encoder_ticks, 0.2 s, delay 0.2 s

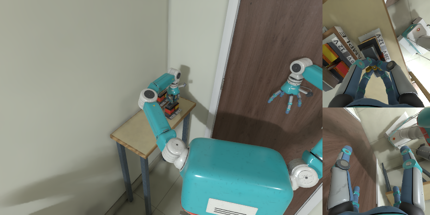R joints 152 65 -117 87 139 -98 -49, 416 -246 307, 0 0 -100, 0 100 0, 126, tips 0 -73 123, 72 0 123, 0 72 123, -72 0 123. L joints 104 66 -90 70 -71 91 -70, 566 369 104, 1 0 -100, -8 -100 0, 9, tips 0 6 123, 10 0 123, 0 -17 122, -12 0 122. Torso joints 318. Base. Camera -582 185 986, 76 18 -63, 22 -97 0
3778,2787,713,3043,3634,930,1494,126,0,-73,123,72,0,123,0,72,123,-72,0,123,3231,2795,1019,2844,1242,3082,1253,9,0,6,123,10,0,123,0,-17,122,-12,0,122,318,0,0,2048

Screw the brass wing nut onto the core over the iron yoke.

3776,2786,712,3044,3634,931,1494,126,0,-73,123,72,0,123,0,72,123,-72,0,123,3197,2800,1072,2851,1212,3106,669,0,1,-5,116,-5,1,114,3,-2,115,-5,1,118,318,0,0,2048
